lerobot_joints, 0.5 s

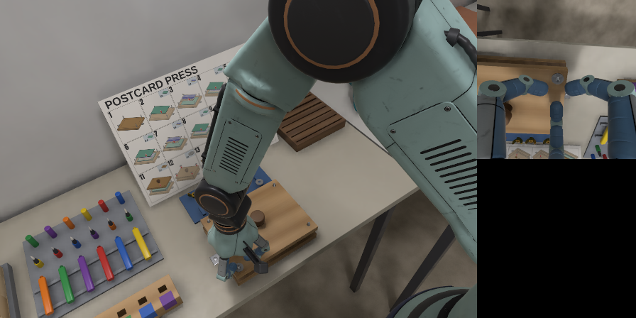R joints -36 37 121 -7 19 -28, 331 245 863, -1 0 -100, 34 94 0, 25, tips 0 -21 133, 18 10 133, -18 10 132. Torso joints 319. Base. Camera 0 334 1559, 63 -22 -75, -42 -90 -8
{"j1.pos": -35.5, "j2.pos": 36.7, "j3.pos": 120.8, "j4.pos": -6.9, "j5.pos": 19.5, "j6.pos": -28.0, "grip.pos": 18, "thumb_x.pos": 0.0, "thumb_y.pos": -20.5, "thumb_z.pos": 132.9, "index_x.pos": 17.9, "index_y.pos": 10.2, "index_z.pos": 132.8, "middle_x.pos": -17.7, "middle_y.pos": 10.2, "middle_z.pos": 132.5, "t1.pos": 318.7, "forward.pos": 0.0, "left.pos": 0.0, "turn_left.pos": 0.0}

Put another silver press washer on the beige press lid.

{"j1.pos": -25.9, "j2.pos": 38.5, "j3.pos": 110.7, "j4.pos": -3.6, "j5.pos": 27.4, "j6.pos": -39.8, "grip.pos": 18, "thumb_x.pos": 0.0, "thumb_y.pos": -20.2, "thumb_z.pos": 132.5, "index_x.pos": 17.4, "index_y.pos": 9.7, "index_z.pos": 132.6, "middle_x.pos": -17.8, "middle_y.pos": 10.1, "middle_z.pos": 132.5, "t1.pos": 318.7, "forward.pos": 0.0, "left.pos": 0.0, "turn_left.pos": 0.0}
